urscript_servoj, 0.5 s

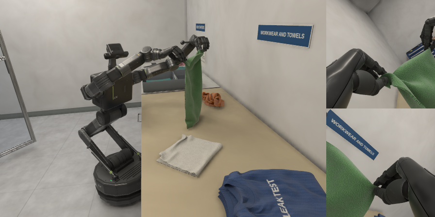R joints 124 17 -77 79 39 -52 61, 679 40 1241, 74 27 -62, 58 21 79, 0, tips 16 40 124, 22 53 127, 3 49 125, -13 47 122, -28 49 109. L joints 120 45 -65 57 125 -51 -33, 676 256 1266, 56 -55 -63, -45 44 -78, 0, tips 19 -43 123, 23 -58 128, 2 -48 126, -12 -47 122, -28 -49 109. Torso joints 165. Base. Camera 1379 -1018 1458, -59 71 -37, 78 62 -6
servoj([2.1589, 0.3006, -1.3515, 1.3861, 0.6770, -0.9158, 1.0626]) # right
rq_move(255) # right
set_thumb([0.016, 0.040, 0.124]) # right
set_index([0.022, 0.053, 0.127]) # right
set_middle([0.003, 0.049, 0.125]) # right
set_ring([-0.013, 0.047, 0.122]) # right
set_little([-0.028, 0.049, 0.109]) # right
servoj([2.0919, 0.7907, -1.1376, 0.9953, 2.1754, -0.8938, -0.5846]) # left
rq_move(255) # left
set_thumb([0.019, -0.043, 0.123]) # left
set_index([0.023, -0.058, 0.128]) # left
set_middle([0.002, -0.048, 0.126]) # left
set_ring([-0.012, -0.047, 0.122]) # left
set_little([-0.028, -0.049, 0.109]) # left
set_torso([0.165])
set_base([0.000, 0.000, 0.0000])

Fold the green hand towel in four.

servoj([2.1637, 0.3784, -1.3665, 1.6350, 0.7474, -1.0842, 1.1354]) # right
set_thumb([0.020, 0.073, 0.107]) # right
set_index([0.018, 0.029, 0.116]) # right
set_middle([0.005, 0.040, 0.120]) # right
servoj([2.0529, 0.9778, -1.1637, 1.3096, 2.1439, -0.9076, -0.4546]) # left
set_thumb([0.020, -0.073, 0.107]) # left
set_index([0.019, -0.030, 0.115]) # left
set_middle([0.004, -0.039, 0.121]) # left
set_base([0.000, 0.000, 0.0001])
